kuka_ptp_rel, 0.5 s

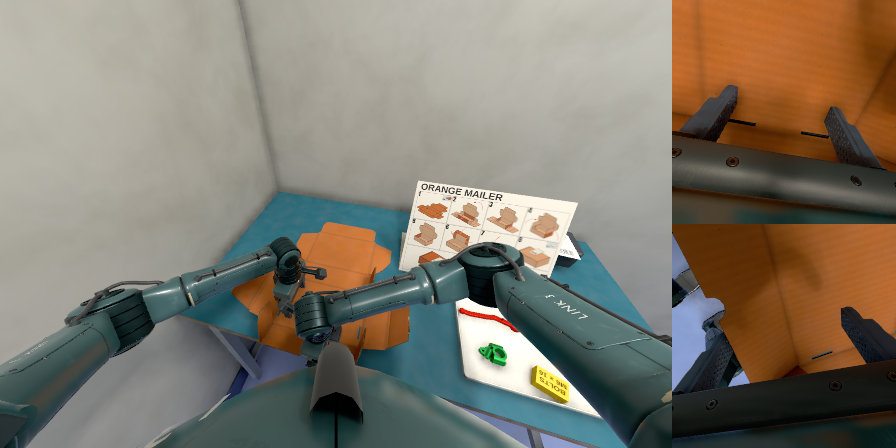R joints 64 7 -107 99 49 -82 28, 339 27 48, 22 -6 -97, 94 -26 23, 110. L joints 49 25 -74 80 54 -81 -54, 462 122 15, 0 0 -100, -96 28 0, 90. Torso joints 454. Base. Head 0 42. Camera 111 0 629, 74 0 -67, 0 -100 0

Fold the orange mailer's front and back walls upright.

R: PTP_REL {A1 3.55, A2 4.11, A3 6.15, A4 -6.25, A5 14.78, A6 3.97, A7 -14.65}
L: PTP_REL {A1 0.06, A2 0.04, A3 0.04, A4 0.10, A5 0.06, A6 -0.12, A7 0.02}
L: GRIP(90.2)
SET_torso({t1 -1.0})
